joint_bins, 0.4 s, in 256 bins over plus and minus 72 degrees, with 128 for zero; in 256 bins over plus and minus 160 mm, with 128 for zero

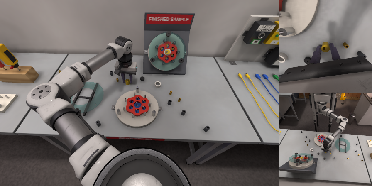R joints -58 89 88 94 91 92 149, 772 98 24, 0 -1 -100, 10 99 -1, 30. Torso joints 622. Base. Head 3 50. Camera 247 4 549, 64 3 -77, 5 -100 0

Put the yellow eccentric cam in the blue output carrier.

128 129 127 128 127 128 128 0 128 128 128 128 128 128
